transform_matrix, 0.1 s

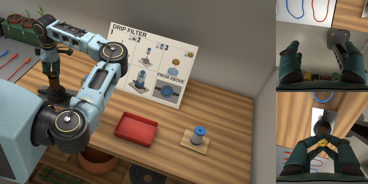R 446 20 157, 0 0 -100, -96 -28 0, 0, tips 20 0 127, 19 9 131, -19 5 131, -19 -2 128. L 287 330 233, 0 0 -100, 0 -100 0, 112, tips 19 66 131, 19 -66 131, -19 -66 131, -19 66 131. Base. Camera -304 -441 896, 71 9 -69, 23 -97 11
right matrix: 0.279 -0.960 0.002 0.446 -0.960 -0.279 -0.004 0.020 0.005 -0.001 -1.000 0.157; gripper: 0.000; thumb: 0.020 0.000 0.127; index: 0.019 0.009 0.131; middle: -0.019 0.005 0.131; ring: -0.019 -0.002 0.128
left matrix: 1.000 0.001 -0.001 0.287 0.001 -1.000 -0.002 0.330 -0.001 0.002 -1.000 0.233; gripper: 0.112; thumb: 0.019 0.066 0.131; index: 0.019 -0.066 0.131; middle: -0.019 -0.066 0.131; ring: -0.019 0.066 0.131
base: 0.000 0.000 0.000

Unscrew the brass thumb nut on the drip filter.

right matrix: 0.503 -0.864 0.002 0.445 -0.864 -0.503 -0.005 0.020 0.005 0.001 -1.000 0.158; gripper: 0.010; thumb: 0.019 -0.015 0.131; index: 0.019 0.015 0.130; middle: -0.019 0.014 0.131; ring: -0.019 -0.014 0.131
left matrix: 1.000 0.001 -0.002 0.287 0.001 -1.000 -0.001 0.330 -0.002 0.001 -1.000 0.234
